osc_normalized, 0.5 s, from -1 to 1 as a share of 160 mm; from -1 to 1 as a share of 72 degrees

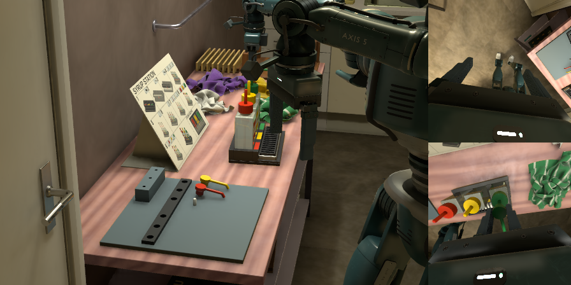R 94 -810 243, 1 0 -100, -46 -89 0, 28. L 436 202 439, 0 0 -100, 0 -100 0, 110. Base. Camera 909 1178 884, -30 -87 -39, -95 33 0

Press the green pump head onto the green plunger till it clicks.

[-0.004, 0.004, -0.060, 0.006, 0.019, 0.000, 0.66, 0.000, 0.000, 0.000, 0.000, 0.000, 0.000, -1.00, 0.000, 0.000, 0.000]
